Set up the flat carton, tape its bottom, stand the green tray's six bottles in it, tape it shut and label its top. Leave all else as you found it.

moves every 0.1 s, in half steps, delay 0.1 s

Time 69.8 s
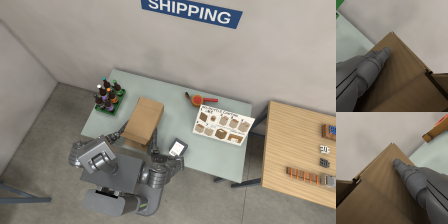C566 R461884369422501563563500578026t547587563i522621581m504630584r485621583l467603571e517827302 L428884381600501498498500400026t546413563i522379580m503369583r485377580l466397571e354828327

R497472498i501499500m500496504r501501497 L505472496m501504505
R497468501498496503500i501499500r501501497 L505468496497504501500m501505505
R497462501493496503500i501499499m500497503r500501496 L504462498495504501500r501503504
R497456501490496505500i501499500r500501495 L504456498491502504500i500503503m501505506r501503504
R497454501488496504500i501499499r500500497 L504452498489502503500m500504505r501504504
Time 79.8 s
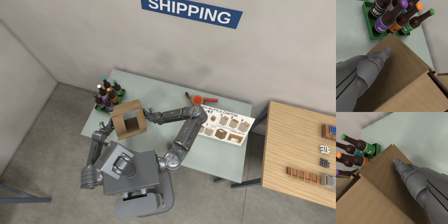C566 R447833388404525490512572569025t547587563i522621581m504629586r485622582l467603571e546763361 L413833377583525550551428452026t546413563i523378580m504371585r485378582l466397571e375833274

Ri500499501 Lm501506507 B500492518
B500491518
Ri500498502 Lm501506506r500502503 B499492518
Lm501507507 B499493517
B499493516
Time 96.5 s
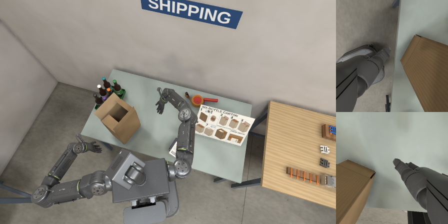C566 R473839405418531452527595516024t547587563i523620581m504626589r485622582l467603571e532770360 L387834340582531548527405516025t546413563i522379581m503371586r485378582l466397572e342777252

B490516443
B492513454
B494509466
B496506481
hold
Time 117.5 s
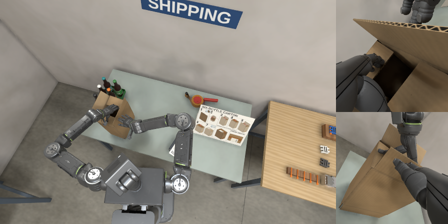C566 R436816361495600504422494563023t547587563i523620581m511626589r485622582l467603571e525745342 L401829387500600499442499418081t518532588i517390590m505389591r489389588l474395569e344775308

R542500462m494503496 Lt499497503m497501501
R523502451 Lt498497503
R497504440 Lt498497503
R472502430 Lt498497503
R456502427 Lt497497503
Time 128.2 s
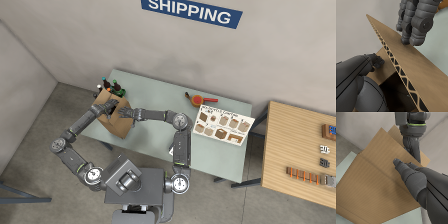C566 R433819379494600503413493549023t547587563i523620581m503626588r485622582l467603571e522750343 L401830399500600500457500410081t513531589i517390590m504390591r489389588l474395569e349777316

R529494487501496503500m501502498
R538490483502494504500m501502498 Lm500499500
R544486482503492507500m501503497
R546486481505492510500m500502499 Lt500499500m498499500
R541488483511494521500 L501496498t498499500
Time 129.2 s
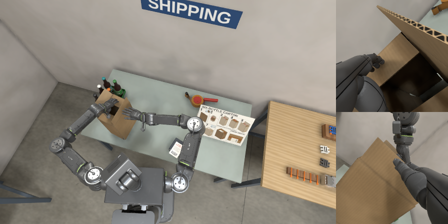C566 R442816376472595514415468543025t547587563i523620581m504630585r485622582l467603571e541757340 L401827399500600500457500410081t514531589i517390590m503389591r489389588l474395569e349776316

R461502518517500534500m500499501 L482450506
R454508522514500527500 L477452512m501500500
R455512520510502522500 L476460513
R462510517509502517500 L479466511
R477506512 L487478506t500500499
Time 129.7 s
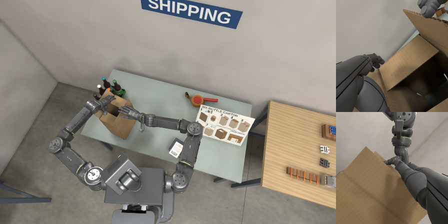C566 R433816381454586523423449539025t547587563i523620581m504629585r485622582l467603571e542775339 L397818401500600500457500410081t513531589i517390590m503389591r489389588l474395569e348773315

R488502504
hold
L502496497
hold
hold
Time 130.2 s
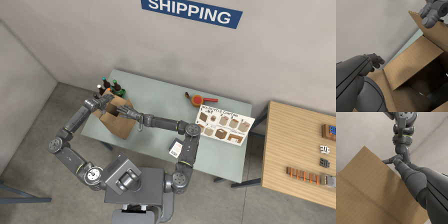C566 R431817382452584525425446538025t547587563i523620581m504629586r485622582l467603571e539781338 L395816401500600500457500410081t513531588i517390590m503389591r489389588l474395569e348772315

R510500492 L506506494
R516500489500498500500 L512516491
R519508488 L517530487
R513516489 L517542487e502506501
R509522493 L513546489e503510502
R505526496e498530492 L507546492500498500500
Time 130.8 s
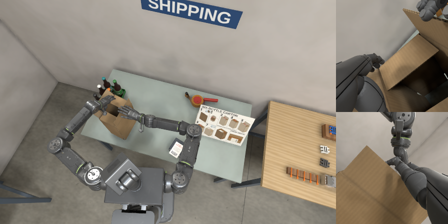C566 R433818381452584524425446538025t547587563i523620581m504629586r485622582l467603571e541782337 L397820400500600500457500409081t513531588i517390590m503389591r489389588l474395569e348773315

R504524498e498528492 L503542495
R502520497e497524493 L502536497
R502514497i500501500e498514496 L504528498
R502512497i500501500r500500499e497508498 L504520498
Ri500499502r500499501e498504499
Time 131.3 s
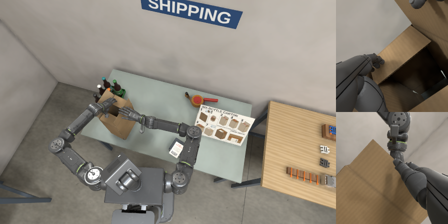C566 R433822380451584524425446538026t547587563i522622579m504629585r485623580l467603571e541786336 L398828400500600500458500409081t513531588i517390590m503389591r489389588l474395569e349775315

R501508498500500500500i500497504r500498503
Rr501498503 L501508498t500500501
Ri500496504m500499502r501497504
Rm500498502r501497503 Lm501501502
Ri501496504r501496504
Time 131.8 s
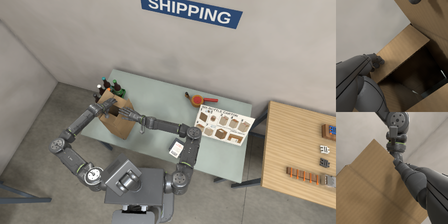C566 R433822380450583525426444537027t547587563i522623579m503630584r485624579l467603571e541788336 L398829400500600500458500409081t512532589i517390590m503389590r489389588l474395569e349776315

Rm500499501
R497508501m501499502r501497503 Lm501502502
R491510504r501496504
R481512508r501497503
R472514511m500496504r501495504 Lt500499501
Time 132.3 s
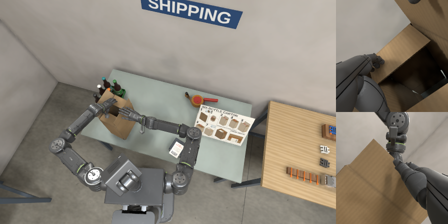C566 R433822380450583525426444537027t547587563i523622579m504630585r485623580l467603571e541788335 L398829400500600500459500409081t512532589i517390590m503389591r489389588l474395569e349776316

R468516514r500496503
R467520513i500496504r500495504 Lt501499501
R472520511i500496505m500498502r500497502
R476520509m500499501r500496502
Ri500497504r500498500
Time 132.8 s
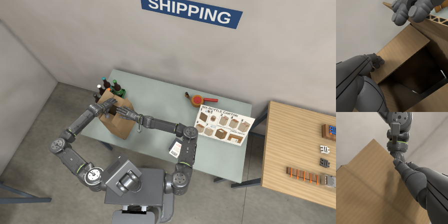C566 R428823383449582526426443537025t547587563i523622579m504628586r485623580l467603571e535789337 L398829400500600500459500409081t512531589i517390590m503389591r489389588l474395569e349776316

Ri500495506r500498500
Rr500498500 Lt501499501m502503501
Ri500494507r500498502
R498508499i500493508r500497502
Rm500497503r500498503 Lt501499501
Ri500492509m500497504r500498504 Lm501503502
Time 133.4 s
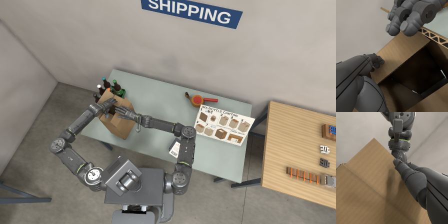C566 R426824384450583525426444537026t547587563i523623579m504630585r485622578l467603571e533789337 L398829400500600500458500409081t513531588i517390590m503389590r489389588l474395569e349776316

R493512500495500492500i500492509r500498504
R486516503494500487500i500491509r500497504
R479524508489500479500i500491509 Lt501499502
R472532511486500473500i500491509r500497504 Lm501503503
R472542511485500470500i500491509
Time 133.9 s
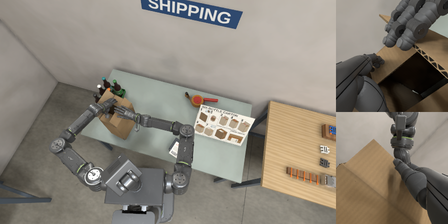C566 R424826384453585523424448538026t547587563i522621580m503629585r485622580l467603571e531786339 L398829400500600500458500409081t514532589i517390590m504389590r489389588l474395569e349776316

R478546510485500467500i500491509r501497504
R484546507486500468500i500491509m500498502r501496504 Lt499499501m499503502
R492544505487500471500r501496504 Lt498499501m498503502
R499536502490500478500m501499501r501496505 Lt497498501
R503528499493502484500m501501499 Lt496498501m497503502
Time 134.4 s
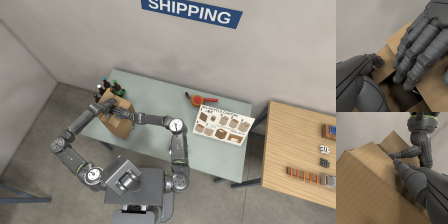C566 R420834386469594514416466542023t547587563i522618584m503627588r485620583l467603571e517772344 L398829400500600500458500409081t515532589i517390590m506389591r489389588l474395569e349776316

Ri501495505m500502498r501498503 Lm497503502
Rr501500501 Lm497503502
R504512498499500495500i501495506 Lt497498502
Ri500495506r500499501
Ri500495506m500501499
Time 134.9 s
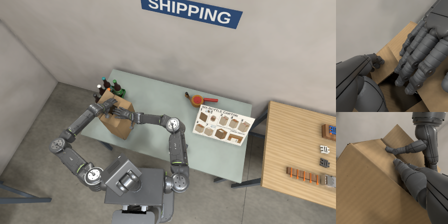C566 R420835386473595513415470543025t547587563i523621581m504629586r486623581l467603571e513769344 L398829400500600500458500409081t512531588i517390590m503389591r489389588l474395569e349776316

Ri499491509m500499500r499497503 Lm499503501
R503508495i499493507m500499500
R503502495498500499500i499491509r499497503 Lm500503501
R504490493501500505500i499493506r498498502 Lt500498502
R510474492506500513500i499495505
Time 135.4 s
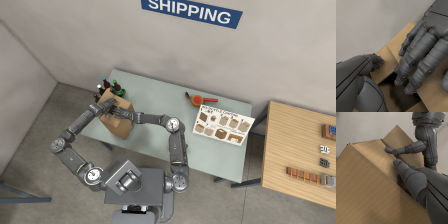C566 R420835386473595514415470542024t547587563i523620582m504628586r486622582l467603571e513768344 L398829400500600500458500409081t512531589i517390590m502390591r489389588l474395569e349776316

R517458491509500520500i499495504
R524442491510502518500i499497503
R527434490505502510500i500498502
R528430489499502497500r500501497
R529428487492500486500r500502496e509386508 Lm500502502e502504501
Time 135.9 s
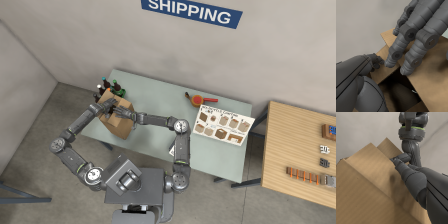C566 R423826385464591518418460541023t547587563i522616586m504628585r485618586l467603571e523775343 L398829400500600500458500409081t512531589i517390590m502390591r489389588l474395569e349776316

R536432482487500476500e493348503
R546438478484502469500i500504496r501503496e487338494
R557450476480502463500i500505495e491364488 Lm501501502
R561466472480502460500
R548492475479500464500
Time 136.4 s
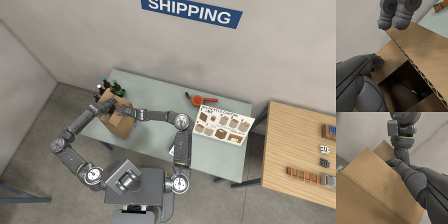C566 R429816382477597512414474544024t547587563i522619583m504628585r486619586l467603571e525752343 L398829400500600500458500409081t512531589i517390590m503390591r489389588l474395569e349776315

R526516483484498472500 Lt500498503m501502501
R499534497490498482500
R479540508
R469546512 Lm502501500
R469548512
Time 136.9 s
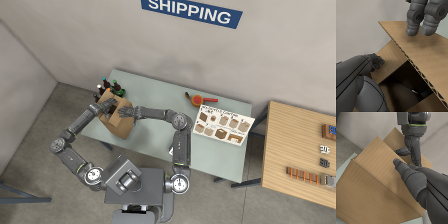C566 R433818380495600503411494545025t547587563i522620582m504628585r486619586l467603571e521747343 L398829400500600499459499409081t512531589i517390590m503390591r489389588l474395569e349776316

R475550511m500501500
R481550508m500501500 Lt500498502
R488546504m500499502 Lt501499501
R492542502m500499501
R497534501e491536504
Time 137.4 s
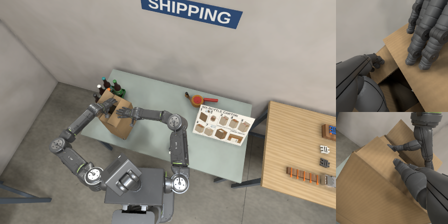C566 R429827382494600503411494545026t547587563i522620582m503630584r486619585l467603571e515754344 L398829400500600499458499409081t511531589i517390590m504390591r489389588l474395569e349776316

R498528499r499503497e496534502
Rm500498503r499502497
Rr499502497 Lt503499501
R502510497498500496500i501500500m500495505r499501498 Lt504499501m500500501
R501508498r499500499 Lt505499501
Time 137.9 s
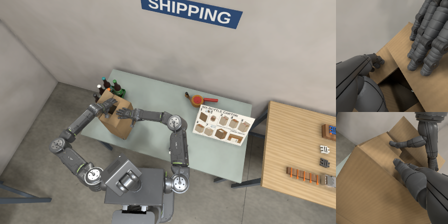C566 R428830383493600504411492545027t547587563i522621580m504632582r486622581l467603571e515759344 L398829400500600499458499409081t510531589i517390590m504390591r489389588l474395569e349776316

Rm501495506r499501498
Rm501496505r499500499 Lt506499501
Rr499500498 L503504499
R502510497i500499501m500494507r499500498 L503494499t506499501
Rm500493508r499501496 L503478499t506499501
R502514497r498501497 L500450500501500498500
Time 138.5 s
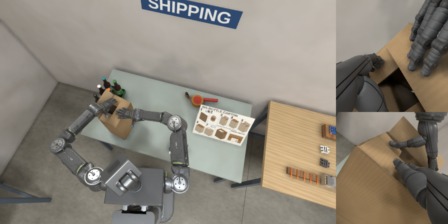C566 R428831383493600504411492545027t547587563i523622580m504632582r485622581l467603571e515759344 L398829400500600500458500409081t512531589i517390590m504390591r489389588l474395569e349776316

Ri500498502m500492509r498501496 L496422502500500496500t501500501m500500499
R503514495i500497503r499501496 L487394506496500491500t497501499
Rr501500500 L476382513492500486500
Rm500490511r501498505 L455392524492500486500t497501499
L433414534494500487500
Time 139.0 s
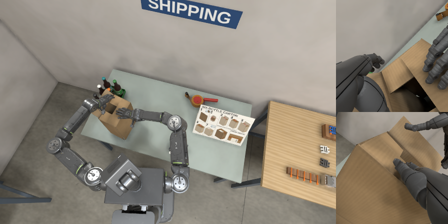C566 R428831383492600504411491545028t547587563i523622579m504633581r484624576l467603571e515759344 L396815400504600498458500409081t514531589i517390590m504390591r489389588l474395569e348772315

R505510496 L410448544t499500500
Rm500489512r501498503 L392476552
Ri499497504 L389506552
Ri499496504m500488513r501497504 L399532547e523508528
Ri499496505m500487513 L426566535e521516524
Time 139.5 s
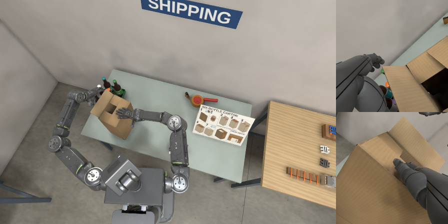C566 R428831383492600505411491545027t547587563i523622579m504632581r485624580l467603571e515759344 L378805410510599495458500409081t513531589i517390590m504390591r489389588l474395569e350769318

Rm500487514r501496504 L454590522
Ri500496505m500487514r501496504 L485592505
Rm500487514r501497503 L511578493
Ri500496505m500485515 L531538484
Ri499496505 L546502478
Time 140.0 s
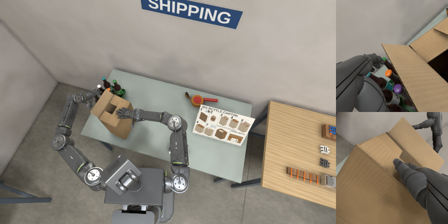C566 R428831383491600505411490545027t547587563i523621581m504631583r485622581l467603571e516759344 L372820412510599495458500409081t513531589i517390590m504390591r489389588l474395569e352773320

Rm499484515 L556478473
Ri499497503r500497503 L562470470
Ri499497503m500484515 L566476467i501500500
Ri500497503m500484515 L568484469i502500500
Ri500497503m500484515r501497503 L560492473i503501500
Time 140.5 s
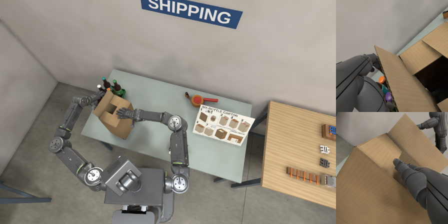C566 R428831383491599505411490545025t547587563i522620582m503630584r485621582l467603571e516759344 L382816407509599496459500409081t513531589i516389589m504390591r489389588l474395569e350773317

Rm500483515r501498502 L551496477i503501501
L534498486i503501501
Li504501501
Ri500498502r501499502 L509500496
hold
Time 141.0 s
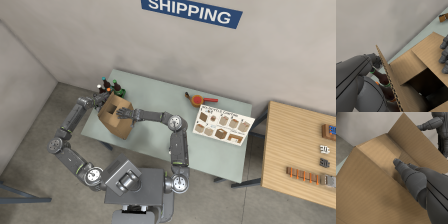C566 R428831383490599505411489545025t547587563i522619583m504629585r485621583l467603571e516759344 L389816404509599496459500409081t512531589i516390590m504390591r489389588l474395569e349772316

Li504500501
Rm500483515
Ri499499501
Rr501499501 Li504500500
L503500499500502500500
L509502496i504500500
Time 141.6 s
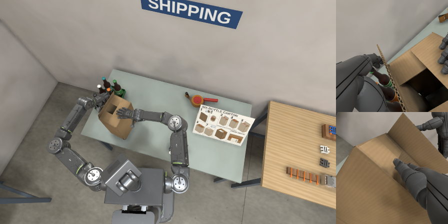C566 R428831383490599505411489545025t547587563i522619582m504629585r485621583l467603571e516759344 L390816404510599496459500409081t512531589i517390590m504390591r489389588l474395569e349772316

L520508491
Rm500482515r501499500 L532516486
Ri500499501 L539526482i504501500
Rr501500500 L542536481i505501500
L539546482
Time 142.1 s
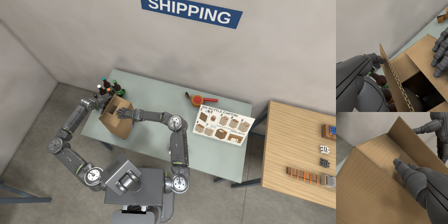C566 R428831383490599505411489545025t547587563i522619582m504629585r486621582l467603571e516759344 L393818402510599496459500409081t512531589i517389589m504390591r489389588l474395569e348773315

Rm500482516 L532548486
Ri500500501r500499501 L525548489i505501502e505510503
Rr500500501 L516540493i504502502
R505514496i499500500 L508528498t502500500i502502502
R509502493i500500499 L496508502i501502502m501500501
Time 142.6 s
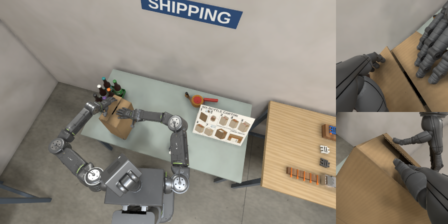C566 R428831383491599505411489545025t547587563i522620582m503629585r486622582l467603571e516759344 L398825400510599496458501409081t511531588i521390589m502389590r489389588l474395569e349775315

R514486492i500499500 L486484508
R524462487i500501499r499501498 L473452514t502500501i500501501m501501502
R536438482i501502497 L462424517i499501501
R548420475m500484512 L456402518i498502501
R558410470r500501499 L455390517t499500500i496500500
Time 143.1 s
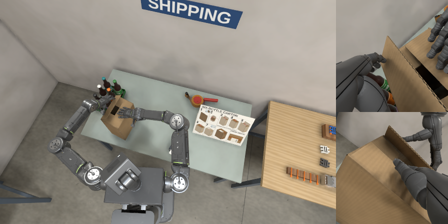C566 R431825382493600504411492545019t547587563i522619583m504617597r485621583l467603571e519755344 L394819402510599496458500409081t514531589i522391591m504389591r489389588l474395569e349774315

R568408464m499494504r500502498 L460396516i497499499
R575412461m500499500 L467414513
R568422464m500512491r500502498 L480444506i499499499m499500499
R558438470m500514489r500501498 L491470504
R538460479m500511491
